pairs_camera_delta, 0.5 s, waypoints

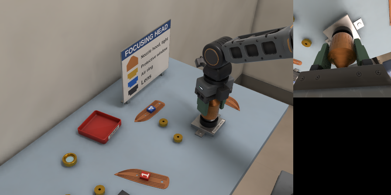R 192 25 1024, -1 77 64, 87 -31 39, 52. Camera 753, 0 -77 -64

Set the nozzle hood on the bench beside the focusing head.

position x=-2 y=-45 z=-33 rotation rx=+0.0 ry=+0.1 rz=+0.1 grip=-10
